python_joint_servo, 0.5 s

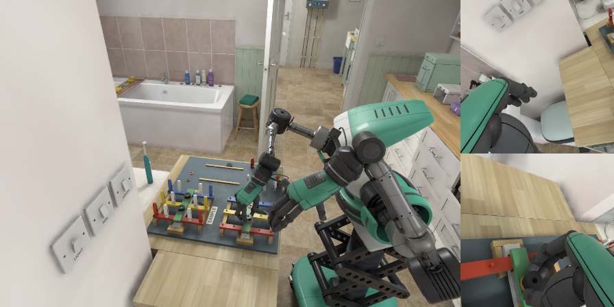R joints 125 29 -98 107 78 -61 52, 532 42 75, 0 0 -100, 85 53 0, 19, tips 14 28 125, 24 61 126, 6 62 125, -10 43 56, -22 42 51. L joints 147 65 -75 91 -88 108 -154, 472 346 365, 0 0 -100, -100 0 0, 96, tips 15 12 123, 21 -106 124, 4 -106 125, -13 -107 122, -28 -104 102. Torso joints 133. Base. Camera 671 795 831, -8 -84 -53, -100 9 1
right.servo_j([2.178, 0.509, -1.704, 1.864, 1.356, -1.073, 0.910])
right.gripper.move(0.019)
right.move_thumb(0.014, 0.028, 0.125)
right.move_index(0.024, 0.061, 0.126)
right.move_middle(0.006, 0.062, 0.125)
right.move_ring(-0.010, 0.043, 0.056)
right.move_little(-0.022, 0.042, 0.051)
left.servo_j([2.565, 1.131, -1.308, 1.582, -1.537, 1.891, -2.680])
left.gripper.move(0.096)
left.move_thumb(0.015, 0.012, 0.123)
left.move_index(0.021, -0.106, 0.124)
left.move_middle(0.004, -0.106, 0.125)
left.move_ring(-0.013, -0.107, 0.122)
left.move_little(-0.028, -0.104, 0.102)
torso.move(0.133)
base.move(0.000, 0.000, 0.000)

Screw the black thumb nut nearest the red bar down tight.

right.servo_j([2.257, 0.155, -1.768, 1.655, 1.363, -1.670, 1.964])
right.gripper.move(0.005)
right.move_thumb(0.018, 0.049, 0.117)
right.move_index(0.022, 0.049, 0.121)
right.move_middle(0.005, 0.053, 0.122)
right.move_ring(-0.010, 0.044, 0.055)
right.move_little(-0.021, 0.042, 0.051)
left.servo_j([2.566, 1.130, -1.307, 1.579, -1.537, 1.891, -2.682])
